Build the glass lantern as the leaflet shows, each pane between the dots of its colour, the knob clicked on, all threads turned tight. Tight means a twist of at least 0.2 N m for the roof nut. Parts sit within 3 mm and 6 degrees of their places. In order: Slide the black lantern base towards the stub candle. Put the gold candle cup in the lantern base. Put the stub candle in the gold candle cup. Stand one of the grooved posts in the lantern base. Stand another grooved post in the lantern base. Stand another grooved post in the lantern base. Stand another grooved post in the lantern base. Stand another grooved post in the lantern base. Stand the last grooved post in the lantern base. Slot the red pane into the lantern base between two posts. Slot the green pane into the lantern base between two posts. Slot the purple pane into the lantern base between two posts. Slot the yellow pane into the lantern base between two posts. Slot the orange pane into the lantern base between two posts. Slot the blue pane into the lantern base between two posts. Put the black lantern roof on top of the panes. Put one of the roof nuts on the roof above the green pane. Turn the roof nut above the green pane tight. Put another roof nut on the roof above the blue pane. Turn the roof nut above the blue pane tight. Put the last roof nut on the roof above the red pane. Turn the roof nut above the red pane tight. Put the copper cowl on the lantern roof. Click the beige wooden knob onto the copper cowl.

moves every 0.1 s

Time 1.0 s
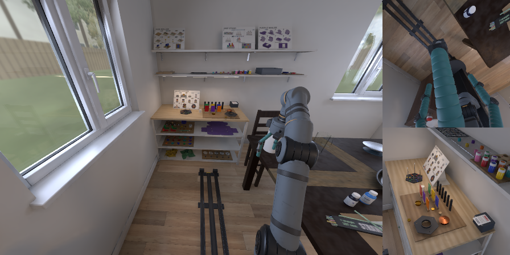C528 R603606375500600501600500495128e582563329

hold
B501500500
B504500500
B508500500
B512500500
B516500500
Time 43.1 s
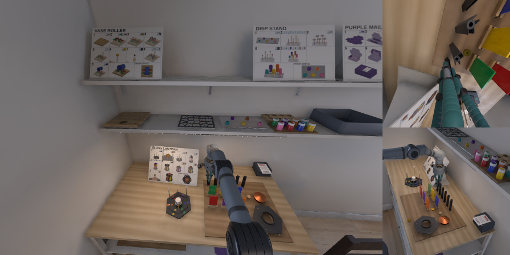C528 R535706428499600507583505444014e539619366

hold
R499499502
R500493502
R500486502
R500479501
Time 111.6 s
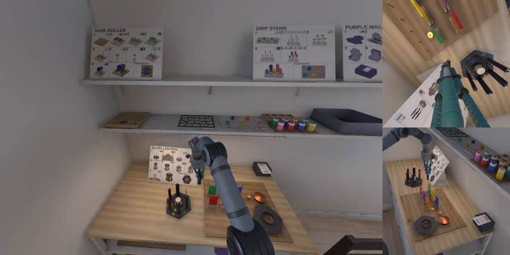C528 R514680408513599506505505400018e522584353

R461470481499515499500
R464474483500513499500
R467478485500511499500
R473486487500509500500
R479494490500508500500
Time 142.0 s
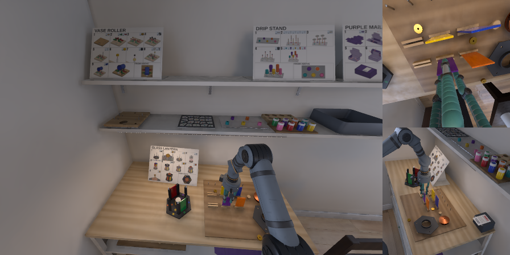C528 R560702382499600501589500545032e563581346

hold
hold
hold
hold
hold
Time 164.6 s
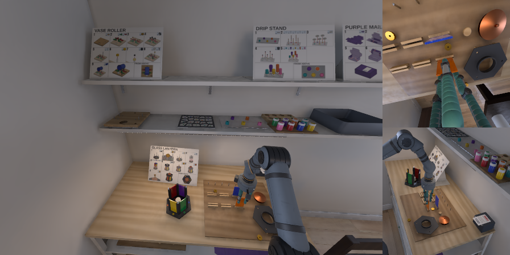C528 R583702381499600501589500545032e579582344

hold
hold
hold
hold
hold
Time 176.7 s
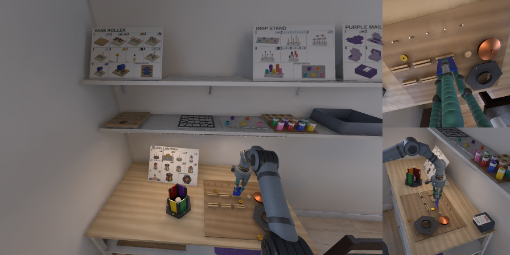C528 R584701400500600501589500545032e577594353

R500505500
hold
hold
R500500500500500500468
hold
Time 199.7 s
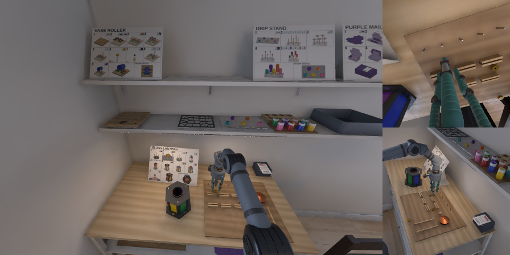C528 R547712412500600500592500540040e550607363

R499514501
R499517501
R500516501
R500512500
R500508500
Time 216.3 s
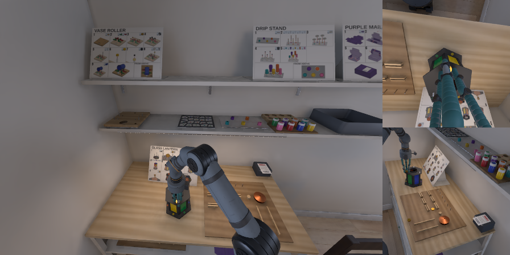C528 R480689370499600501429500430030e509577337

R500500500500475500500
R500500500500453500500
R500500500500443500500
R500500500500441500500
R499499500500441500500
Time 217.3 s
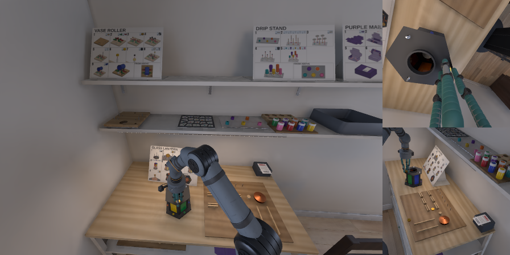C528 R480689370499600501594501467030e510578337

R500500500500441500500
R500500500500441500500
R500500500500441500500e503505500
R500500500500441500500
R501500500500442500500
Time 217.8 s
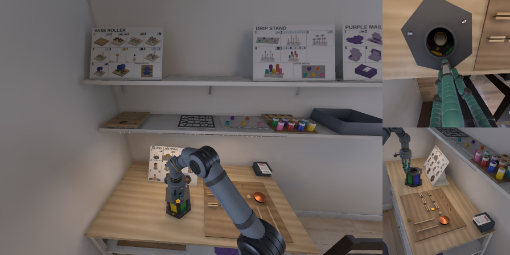C528 R480689370499600501571500570030e511579336

R500500500500442500500
R499500500500441500500
R500500500500441500500
R500500501500441499500
R500500501500441499500
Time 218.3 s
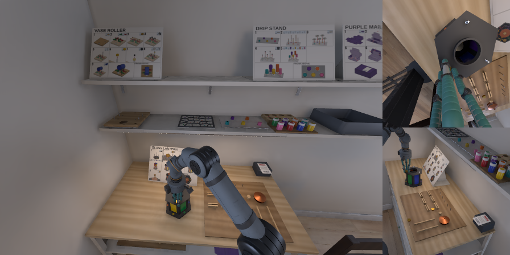C528 R479689371499600501469499595030e511579336

R499500500500441500500
R500500500500441500500
R501500500500441500500
R500500500500445500489
R500500500500466500500
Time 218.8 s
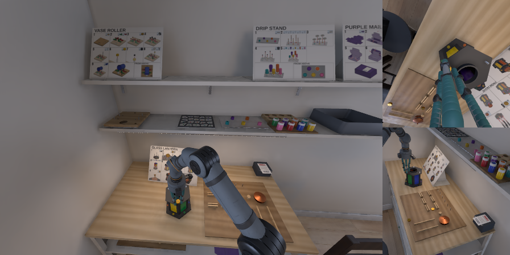C528 R480689371499600501404499527030e511579337

hold
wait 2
R500500500500500500494
hold
hold
R501500500500525500500
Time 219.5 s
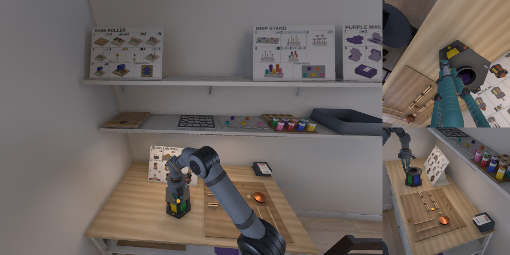C528 R479689371499600501402499521024e511579337

R501500500500550500500
R500500500500558500500
R500500500500558500500e502502499
R500500500500560500500
R500500500500560500500
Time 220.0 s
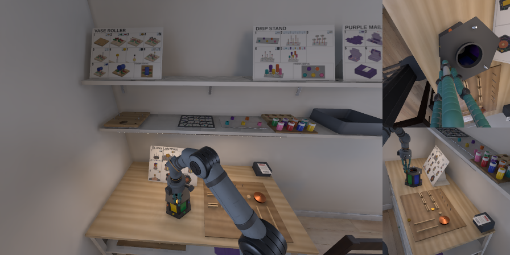C528 R479689370499600501474499597024e511580336

R500500500500559500500
R500500500500559500500
R500500500500558500500
R500500500500559501500
R501500500500560501500
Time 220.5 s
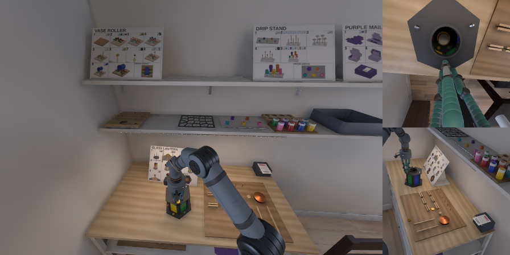C528 R480689370499600501575500566024e511579336

R501500500500559500500
R501500500500558500500
R501500500500559500500
R501500500500559500500
R501500500500560500500
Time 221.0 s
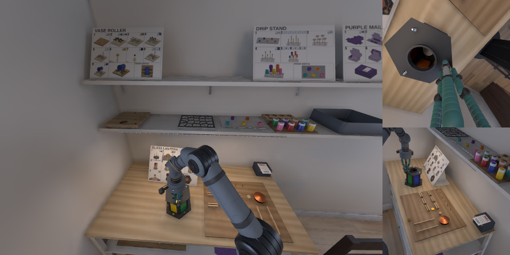C528 R480689370499600501593501462024e510578337

R501500500500559500500
R501500500500559500500
R501500500500559500500
R502500500500559501500
R502500500500559500500e503501499
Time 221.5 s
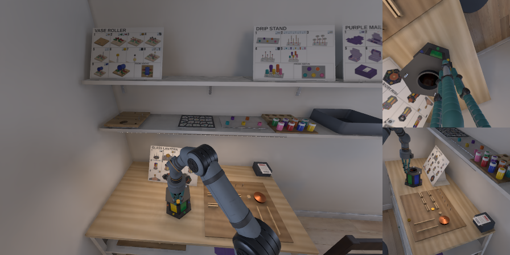C528 R480689370499600501507501400024e510577337

R502500500500559500500
R502500500499559500500
R502500499499556500500
R501500499500534500500
R501500499500512499500
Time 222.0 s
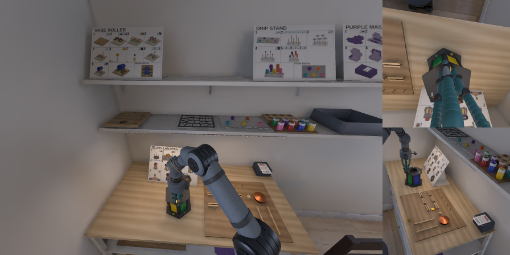C528 R480689370499600501429500430024e510577337

hold
hold
R502500499500499500510
R501500499500500500506
hold
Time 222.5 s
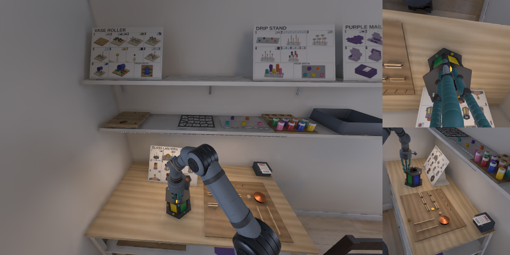C528 R480689370499600501428500431030e510577337

hold
R499500500500495500500
R500500500500474500500
R501500500500453500500
R500500500500443499500
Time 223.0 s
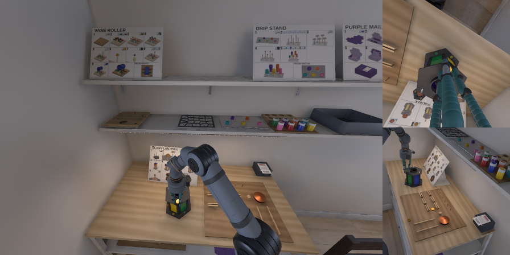C528 R480689370499600501468501405030e510577337

R499500500500441499500
R499500500500441500500
R500500501500441500500
R501500501500441500500
R501500500500441500500
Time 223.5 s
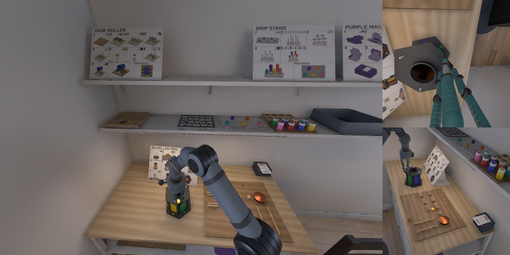C528 R480689370499600501571501429030e510578337

R500500500500441500500
R500500500500441500500
R500500500500441500500
R500500500500441500500
R500500500500442500500
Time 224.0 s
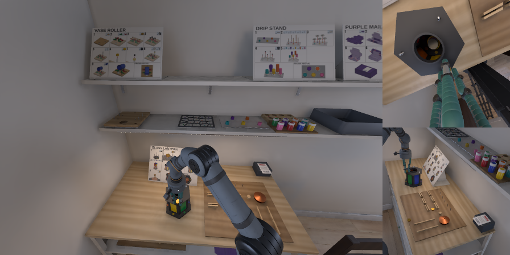C528 R480689370499600501595501532030e511578336

R500500500500441500500
R500500500500441499500
R500500500500441499500
R499500500500441500500e503505500
R500500500500441500500
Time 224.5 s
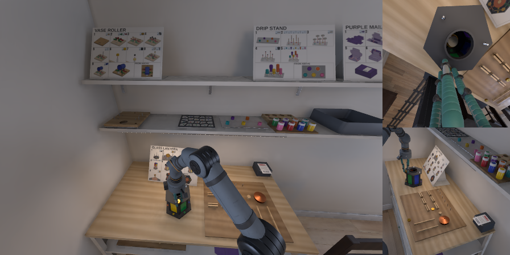C528 R480689370499600501523499597030e512579336

R501500500500441500500
R500500500500441500500
R500500501500441499500
R500500500500441499500
R500500500500441500500
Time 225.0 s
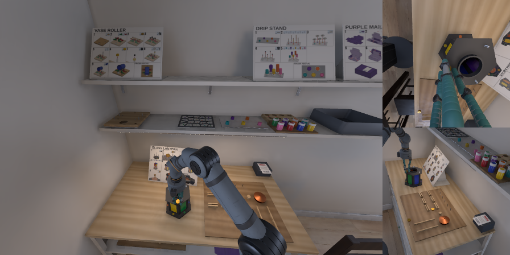C528 R480689370499600501417499555030e512579336

R500500500500445500489
R500500500500466500500
R500500500500488500500
hold
hold
R501500500500501500494
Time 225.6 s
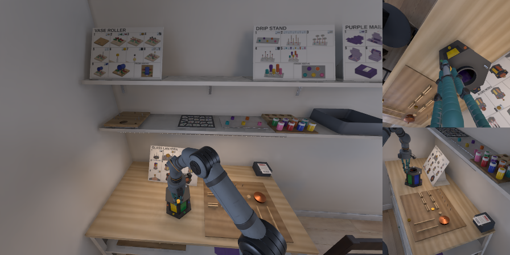C528 R480689370499600501401499516024e512579336

hold
hold
R501500500500525500500
R501500500500550500500
R501500500500559500500
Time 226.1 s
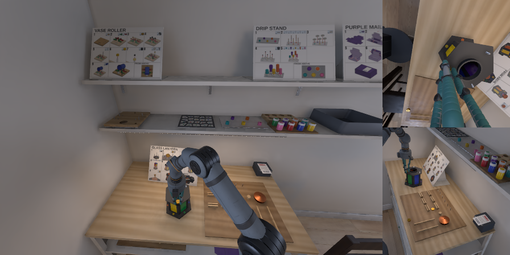C528 R480689370499600501420498559024e512579336

R501500500500559500500
R501500501500560500500
R501500501500559500500
R501500501500560500500e502503500
R501500501500560500500
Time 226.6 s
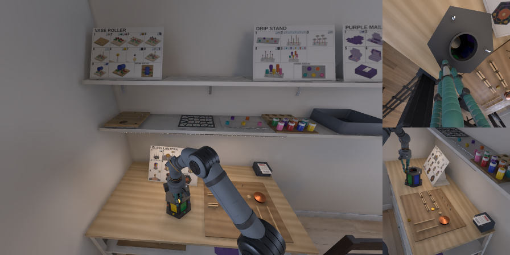C528 R480689370500600501518499598024e511579336

R501500501500560501500
R501500501500559501500
R502500501500560500500
R502500501500560500500
R502500500500560500500
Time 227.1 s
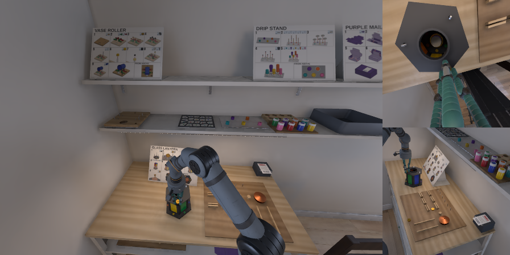C528 R480689370499600501596501528024e511579336

R502500500500560500500
R502500500500560500500
R502500500500561500500
R502500500500559500500
R502500500500560500500
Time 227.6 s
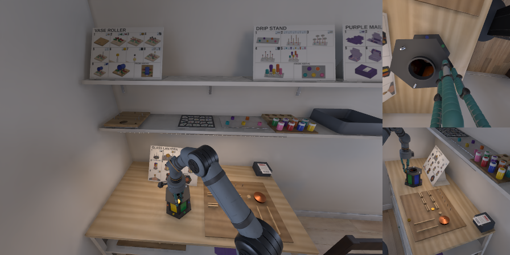C528 R480689370499600501568502426024e510578337

R502500500500560500500
R502500500499560500500
R502500499499559500500
R502500499500559500500
R501500499500560500500
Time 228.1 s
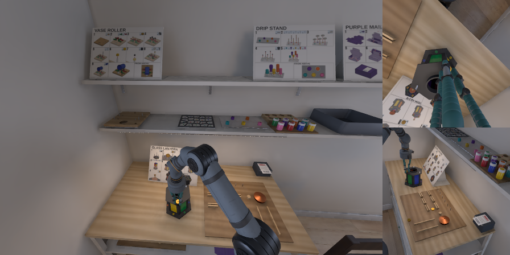C528 R480689370499600501474501403024e510577337

R501500499500555500500
R501500499499534500500
R501500500499512500500
hold
hold
R501500499500501499510
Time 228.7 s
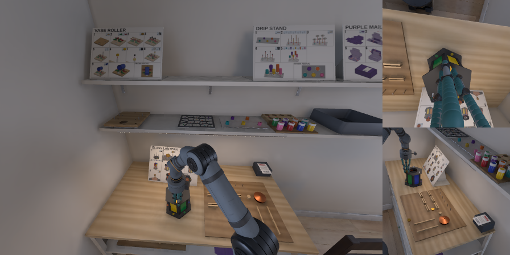C528 R480689370499600501429500430024e509577337

R501500499500501499506
R501500500500500500500
hold
R499500500500487500500e503503499
R499500500500465500500
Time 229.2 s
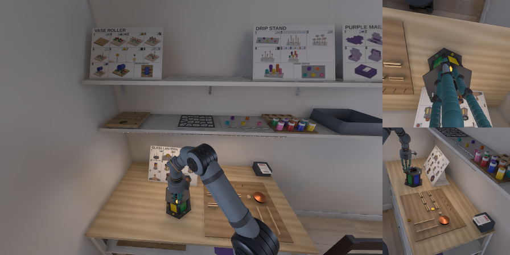C528 R480689370499600501434500425034e510577337

R500500500500449500500
R500500500500445500500
R500500500500444500500
R500500500500444500500
R500500500500444500500
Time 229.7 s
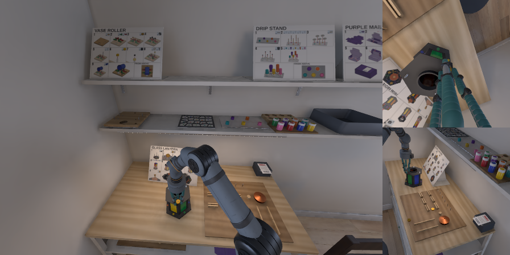C528 R480689370499600501528501404030e510578337

R500500500500444500500
R500500500500444500500
R500500500500444500500
R500500500500444500500
R500500500500445500500
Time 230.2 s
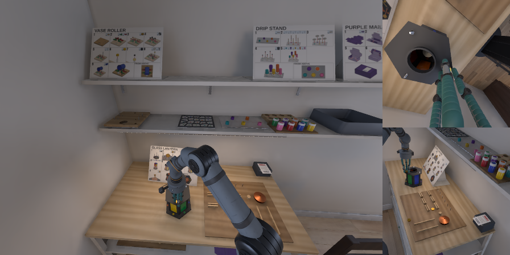C528 R480689370499600501597501477030e510578337

R500500500500444500500
R500500500500443500500
R500500500500444500500
R500500500500444500500
R500500500500444500500
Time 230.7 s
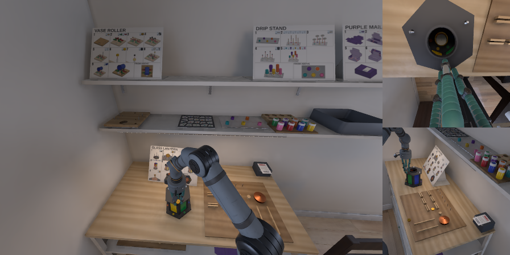C528 R480689370499600501568500574030e511578337

R500500500500444500500
R500500500500444500500e502503500
R500500500500444499500
R500500500500444499500
R499500500500444500500
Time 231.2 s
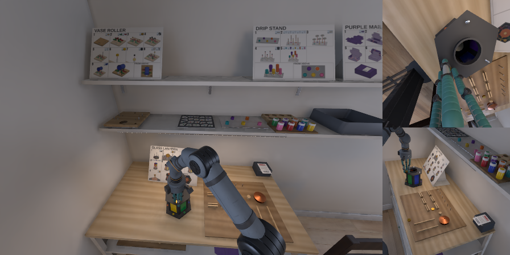C528 R480689370499600501480499598030e511579337

R500500500500444500500
R501500500500444500500
R500500500500457500484
R500500500500479500500
R500500500500495500500
